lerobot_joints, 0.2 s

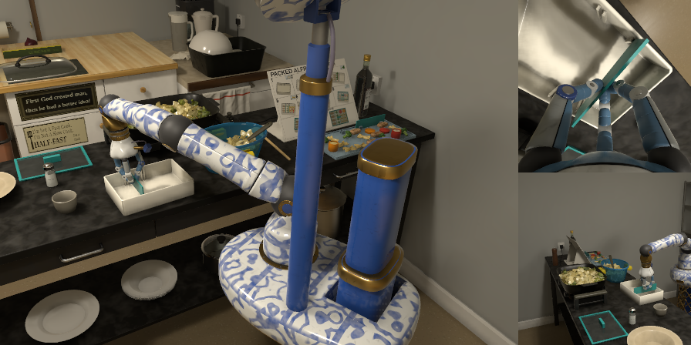R joints -20 65 -47 46 38 89 -89, 652 27 906, -14 -6 -99, 22 97 -9, 1, tips 0 -11 147, 5 5 145, -6 4 146. Torso joints 495. Base. Camera -440 856 1690, 50 -71 -50, -81 -59 2
{"j1.pos": -20.3, "j2.pos": 65.0, "j3.pos": -47.4, "j4.pos": 45.8, "j5.pos": 37.5, "j6.pos": 88.9, "j7.pos": -88.7, "grip.pos": 1, "thumb_x.pos": 0.0, "thumb_y.pos": -10.9, "thumb_z.pos": 146.7, "index_x.pos": 4.9, "index_y.pos": 5.3, "index_z.pos": 145.1, "middle_x.pos": -6.4, "middle_y.pos": 3.7, "middle_z.pos": 146.1, "t1.pos": 494.8, "forward.pos": 0.0, "left.pos": 0.0, "turn_left.pos": 0.0}

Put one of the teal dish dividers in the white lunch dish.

{"j1.pos": -20.3, "j2.pos": 65.1, "j3.pos": -47.3, "j4.pos": 46.3, "j5.pos": 37.5, "j6.pos": 88.4, "j7.pos": -88.8, "grip.pos": 0, "thumb_x.pos": 0.0, "thumb_y.pos": -1.2, "thumb_z.pos": 141.9, "index_x.pos": -2.9, "index_y.pos": -1.7, "index_z.pos": 139.7, "middle_x.pos": 4.2, "middle_y.pos": -2.3, "middle_z.pos": 139.5, "t1.pos": 494.8, "forward.pos": 0.0, "left.pos": 0.2, "turn_left.pos": 0.0}
